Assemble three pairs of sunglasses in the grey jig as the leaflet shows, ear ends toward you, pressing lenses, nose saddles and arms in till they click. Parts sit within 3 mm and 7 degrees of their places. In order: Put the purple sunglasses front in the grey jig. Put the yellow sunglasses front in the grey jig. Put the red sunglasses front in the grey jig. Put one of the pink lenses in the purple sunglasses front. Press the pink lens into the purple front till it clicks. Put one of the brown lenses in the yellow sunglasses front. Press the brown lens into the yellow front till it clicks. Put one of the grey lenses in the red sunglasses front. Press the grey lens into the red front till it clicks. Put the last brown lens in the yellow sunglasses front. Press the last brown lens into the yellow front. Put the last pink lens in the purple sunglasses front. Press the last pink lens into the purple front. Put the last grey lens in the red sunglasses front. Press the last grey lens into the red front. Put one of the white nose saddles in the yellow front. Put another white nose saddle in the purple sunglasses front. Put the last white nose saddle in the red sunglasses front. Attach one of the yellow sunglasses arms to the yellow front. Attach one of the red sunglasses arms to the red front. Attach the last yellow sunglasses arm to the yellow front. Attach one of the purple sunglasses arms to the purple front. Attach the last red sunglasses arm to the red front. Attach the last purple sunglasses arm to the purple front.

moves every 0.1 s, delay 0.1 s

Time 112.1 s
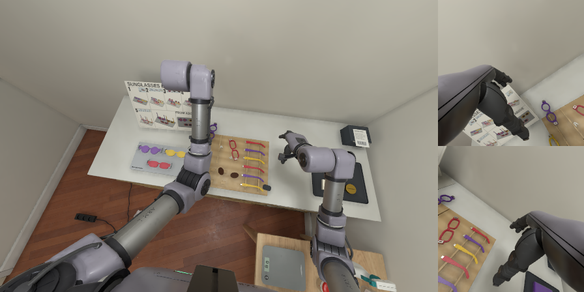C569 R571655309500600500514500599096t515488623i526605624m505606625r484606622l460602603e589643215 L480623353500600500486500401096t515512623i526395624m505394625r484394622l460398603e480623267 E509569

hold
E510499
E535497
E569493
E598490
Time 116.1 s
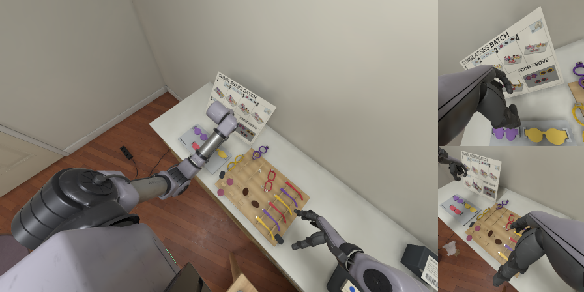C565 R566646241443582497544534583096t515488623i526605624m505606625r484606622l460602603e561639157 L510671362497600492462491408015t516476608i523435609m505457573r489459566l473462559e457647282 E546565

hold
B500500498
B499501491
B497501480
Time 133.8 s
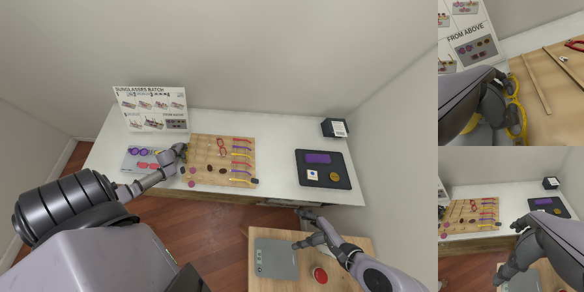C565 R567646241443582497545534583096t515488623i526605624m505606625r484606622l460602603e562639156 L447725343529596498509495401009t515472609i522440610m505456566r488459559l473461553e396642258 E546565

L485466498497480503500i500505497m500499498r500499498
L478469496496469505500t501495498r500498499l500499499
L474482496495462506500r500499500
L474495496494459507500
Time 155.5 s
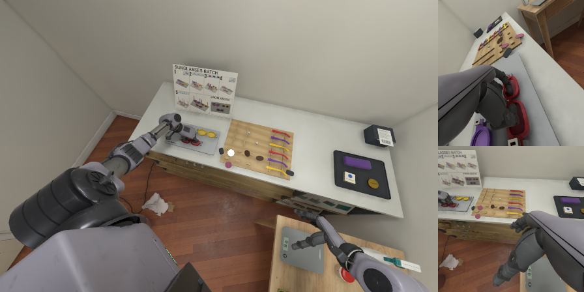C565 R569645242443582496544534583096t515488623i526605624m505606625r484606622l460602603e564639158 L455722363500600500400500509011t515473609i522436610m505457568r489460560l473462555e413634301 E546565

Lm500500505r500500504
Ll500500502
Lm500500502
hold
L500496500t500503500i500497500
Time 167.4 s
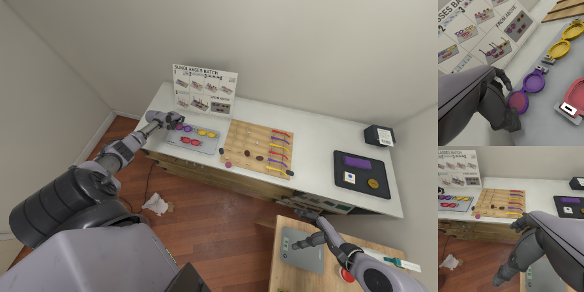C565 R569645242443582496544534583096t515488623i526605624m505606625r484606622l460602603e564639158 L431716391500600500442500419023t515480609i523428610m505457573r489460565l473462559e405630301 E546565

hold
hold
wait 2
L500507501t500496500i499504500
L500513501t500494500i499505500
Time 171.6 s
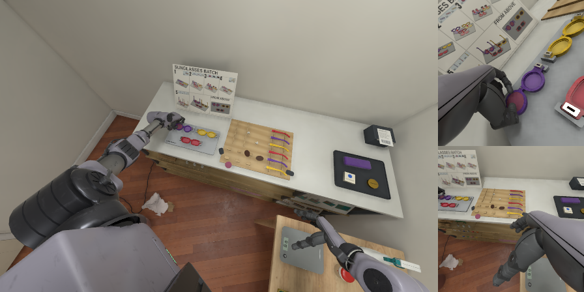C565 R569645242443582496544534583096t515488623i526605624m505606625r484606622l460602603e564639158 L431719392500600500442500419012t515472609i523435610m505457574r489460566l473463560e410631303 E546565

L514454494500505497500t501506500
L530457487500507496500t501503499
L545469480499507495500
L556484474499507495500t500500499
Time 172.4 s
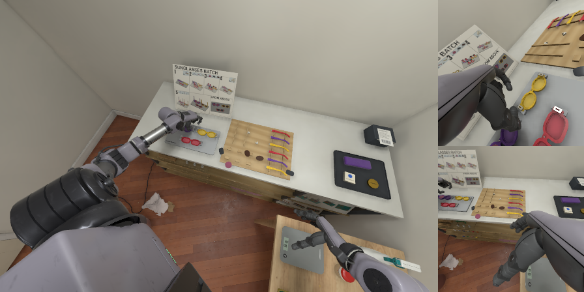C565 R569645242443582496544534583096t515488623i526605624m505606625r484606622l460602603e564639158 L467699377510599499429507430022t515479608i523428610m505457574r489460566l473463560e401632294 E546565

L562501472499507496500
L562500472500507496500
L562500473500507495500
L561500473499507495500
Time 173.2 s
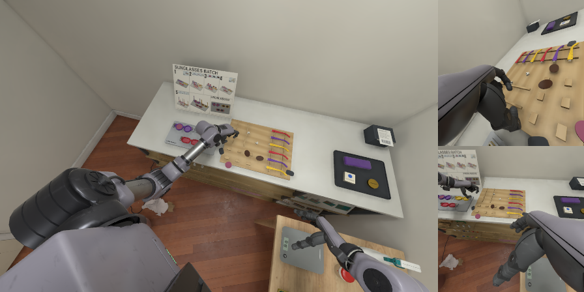C565 R569645242443582496544534583096t515488623i526605624m505606625r484606622l460602603e564639158 L521699353522597495417516446022t515479608i523428610m505457574r489460566l473463560e440650279 E546565

L557512475500507496500
L544529481500506496500
L530544487500505497500
L514542493500504498500
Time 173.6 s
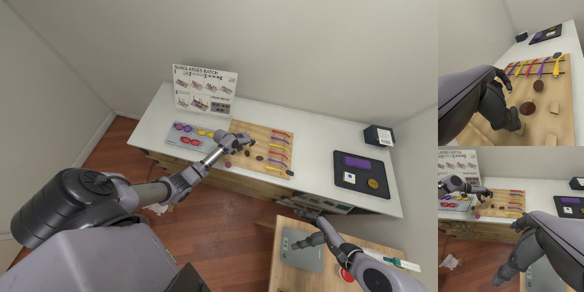C565 R569645242443582496544534583096t515488623i526605624m505606625r484606622l460602603e564639158 L543708344526596492413520455022t515479608i523428610m505457574r489460566l473463560e460648275 E546565

L506530497
L501516500500500499500
hold
L499501500500500500500
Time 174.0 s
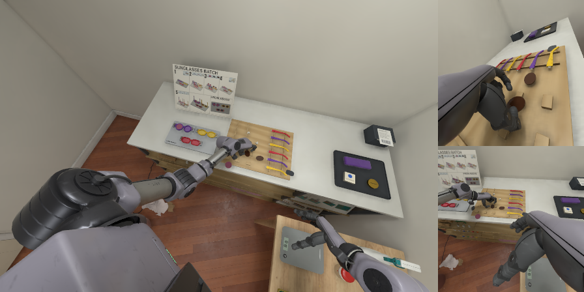C565 R569645242443582496544534583096t515488623i526605624m505606625r484606622l460602603e564639158 L546718343528596492412522457022t515479608i523428610m505457574r489460566l473463560e466646279 E546565

hold
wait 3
L499507502499500501500
L499513503498500502500
L500512502
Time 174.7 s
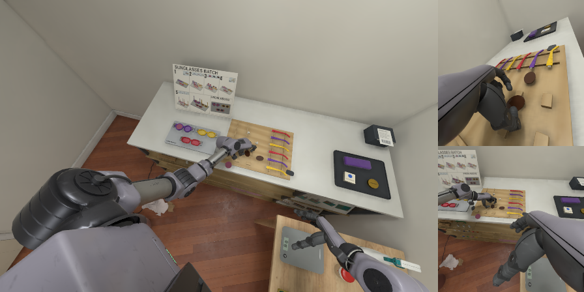C565 R569645242443582496544534583096t515488623i526605624m505606625r484606622l460602603e564639158 L546720343527596491412521457022t515479608i523428610m505457574r489460566l473463560e466645280 E546565

L501509500
L501506499
hold
hold
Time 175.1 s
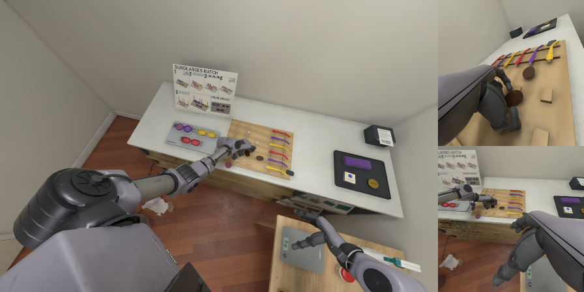C565 R569645242443582496544534583096t515488623i526605624m505606625r484606622l460602603e564639158 L546724343526596490412519457022t516479608i523428610m505457574r489460566l473463560e469643283 E546565

Lt500498501i500502500
Lt500495501i500505500
hold
Li499505500
Lt499502500i500501499
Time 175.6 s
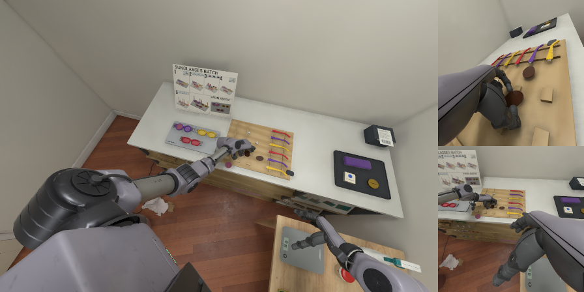C565 R569645242443582496544534583096t515488623i526605624m505606625r484606622l460602603e564639158 L546724343526596490412519457017t516476608i523432610m505457574r489460566l473463560e469643283 E546565

Lt500499499i500503498m500500499r500500499l500500499
Lt500496499i500505498m500500497r500500497l500500497
Lt500495499
Lt500494499i499506498m500500497r500500497l500500497
Lt500493498i499507498m500500497r500500497l500500498
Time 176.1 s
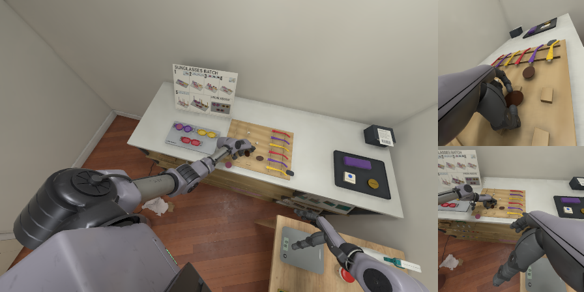C565 R569645242443582496544534583096t515488623i526605624m505606625r484606622l460602603e564639158 L546724343526596490412519457017t516476608i523433609m505456571r489460563l473463557e469643283 E546565

Lm500500497l500500498
Lm500500497r500500497l500500498
hold
Lm500500497r500499497l500499498
L500501499
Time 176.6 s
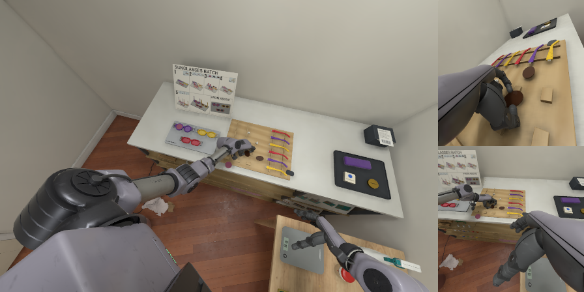C565 R569645242443582496544534583096t515488623i526605624m505606625r484606622l460602603e564639158 L546724343526596490412519457016t515476608i523434609m505456567r489460559l473463554e469643283 E546565

L500493499t501495499i500505499m500500497r500499498l500499498
L498484500t501496499m500499498r500499498
L488474506500496501500t501498499i500503499r500499499l500499499
L475468513500491503500i500502499m500500501r500500501l500499500
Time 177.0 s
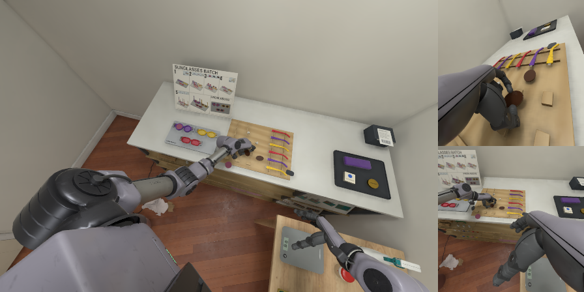C565 R569645242443582496544534583096t515488623i526605624m505606625r484606622l460602603e564639158 L545719343526596490412519456016t515476609i523434610m505456564r488458556l473461552e467645281 E546565

L462471518499486504500m500500503r500500503l500500502
L454476522499481505500
L449486525499478506500m500500502r500500502
L446495527499476507500i500503499
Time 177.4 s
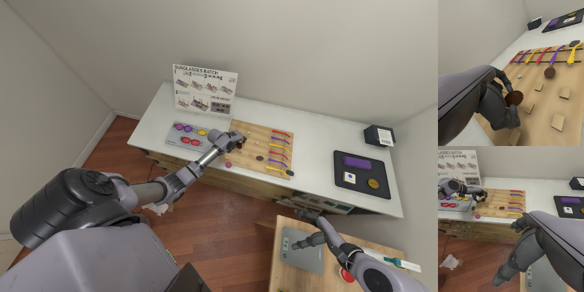C565 R569645242443582496544534583096t515488623i526605624m505606625r484606622l460602603e564639158 L529708352522597495424513437016t516475608i523434610m505456566r488458559l473461553e455649275 E546565

L445500528499476507500t501497499
L445500528499475507500i500504499m500500499r500500499l500499499
L445500528499475507500m500500498r500500498
L444501528500475507500
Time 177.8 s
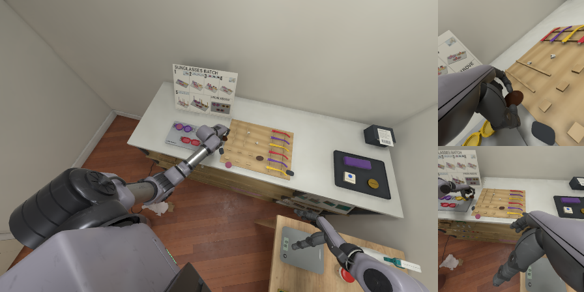C565 R569645242443582496544534583096t515488623i526605624m505606625r484606622l460602603e564639158 L505707363513599499450505414016t516475608i523434610m505456566r488458559l472461553e443651276 E546565

L446503528500476507500l500500499
L446507527499477507500
L452517524499481506500
L460526520500485505500
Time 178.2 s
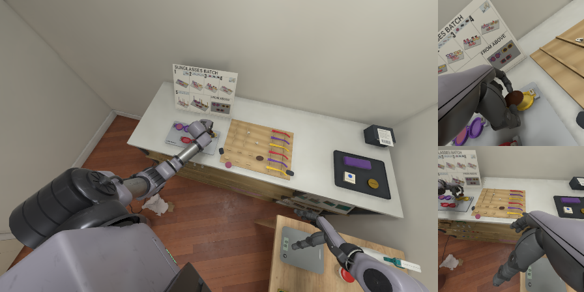C565 R569645242443582496544534583096t515488623i526605624m505606625r484606622l460602603e564639158 L482709374504600500481501402016t516475608i523434610m505456565r488458558l472460552e434649281 E546565

L471526515500490503500
L482518510500494502500
L491510505
L497504501t500497499i500503499
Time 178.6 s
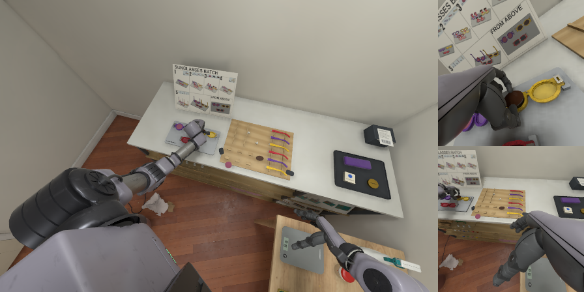C565 R569645242443582496544534583096t515488623i526605624m505606625r484606622l460602603e564639158 L471718380501600500494500400016t516475608i523434610m505456565r488458558l472460552e434647285 E546565

Lt500499499i500502499m500500501r500500501l500500501
Lm500500502r500500502l500501502
hold
Lm500500502
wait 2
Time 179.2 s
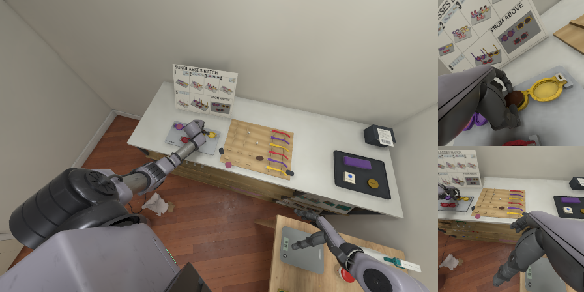C565 R569645242443582496544534583096t515488623i526605624m505606625r484606622l460602603e564639158 L471719380500600500494500400016t516475608i523433610m505456567r488458559l473461554e434647286 E546565

L499503500499500499500
L499506499499500497500
L499505500
L500503500
L501502500
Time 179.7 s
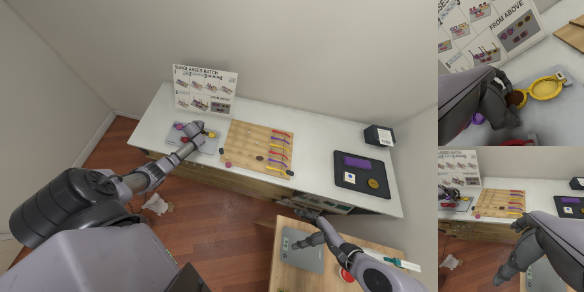C565 R569645242443582496544534583096t515488623i526605624m505606625r484606622l460602603e564639158 L470721380503600499494499400016t516475608i523433610m505456568r488458559l473461554e433647286 E546565

L500502500
L500502500499500500500
hold
hold
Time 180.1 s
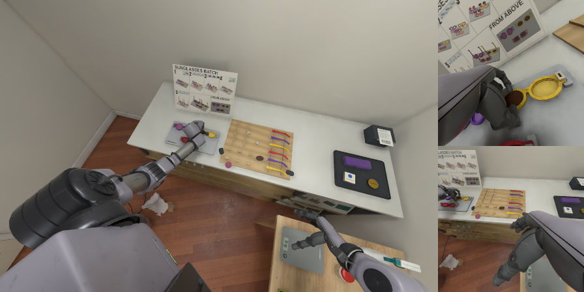C565 R569645242443582496544534583096t515488623i526605624m505606625r484606622l460602603e564639158 L471721380503600499494499400016t516475608i523434609m505456568r488458559l473461554e434647286 E546565

Lt500498499r500501501l500500501
hold
L499501499t500499500i500501500r500499500l500500499
Lt500501500i500499500r500499499l500500499
hold
Lt500502500i500498500
hold
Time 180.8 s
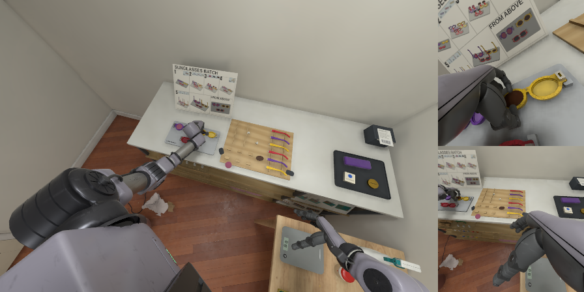C565 R569645242443582496544534583096t515488623i526605624m505606625r484606622l460602603e564639158 L470721380503600498494499400017t516476608i523433609m505456568r488458559l473461554e434647286 E546565

L500500500
hold
hold
L501499501502500501500t500497500i500499501m500501507r500502507l500501506
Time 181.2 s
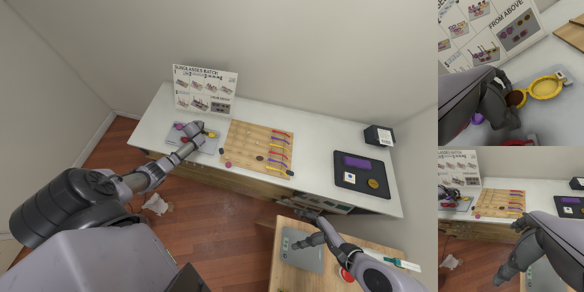C565 R569645242443582496544534583096t515488623i526605624m505606625r484606622l460602603e564639158 L470721380503600498494498400018t516477608i523432609m505456568r488458559l473461554e434647286 E546565

L501498501503501502500t500493500
L501498501502501502500t500490500m500500505
Lt500500499i500502500r500500501l500500501
Lt500503500i500502499m500500498r500500498l500500499
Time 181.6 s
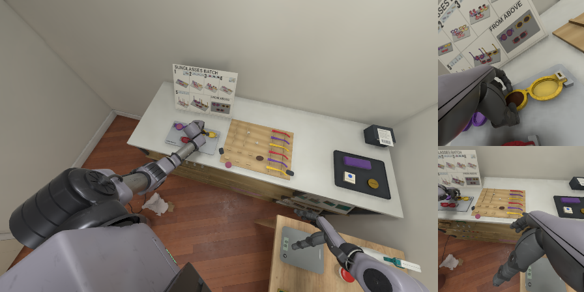C565 R569645242443582496544534583096t515488623i526605624m505606625r484606622l460602603e564639158 L471720380501600501493501400011t516470608i523431610m505457574r489460566l473462559e434647286 E546565

Lt500503500i500503500m500499500r500500501l500500501
L500503500t500498501i500505500m500500501r500500501l500500501
L500506500t500496500m500500501
L500507499t500496500i500502500
